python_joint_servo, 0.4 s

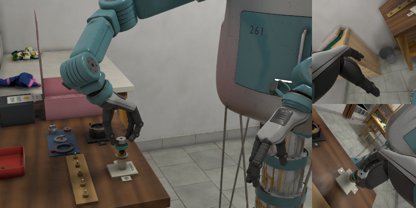R joints 76 31 -97 69 108 -95 -136, 414 -226 897, 0 1 -100, -99 13 1, 31, tips 15 24 124, 24 70 125, 6 70 125. L joints -4 25 -47 140 -19 -92 49, 280 119 900, 0 0 -100, -100 0 0, 96, tips 15 12 123, 21 -106 124, 4 -106 125. Torso joints 382. Camera 952 517 1306, -62 -71 -33, -75 66 0
right.servo_j([1.330, 0.546, -1.694, 1.206, 1.885, -1.666, -2.377])
right.gripper.move(0.031)
right.move_thumb(0.015, 0.024, 0.124)
right.move_index(0.024, 0.070, 0.125)
right.move_middle(0.006, 0.070, 0.125)
left.servo_j([-0.072, 0.443, -0.824, 2.452, -0.325, -1.613, 0.853])
left.gripper.move(0.096)
left.move_thumb(0.015, 0.012, 0.123)
left.move_index(0.021, -0.106, 0.124)
left.move_middle(0.004, -0.106, 0.125)
torso.move(0.382)

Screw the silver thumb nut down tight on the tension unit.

right.servo_j([1.400, 0.445, -1.830, 1.318, 1.661, -1.774, -2.793])
right.gripper.move(0.021)
right.move_thumb(0.015, 0.028, 0.124)
right.move_index(0.024, 0.064, 0.125)
right.move_middle(0.006, 0.062, 0.125)
left.servo_j([-0.071, 0.441, -0.824, 2.453, -0.324, -1.615, 0.851])
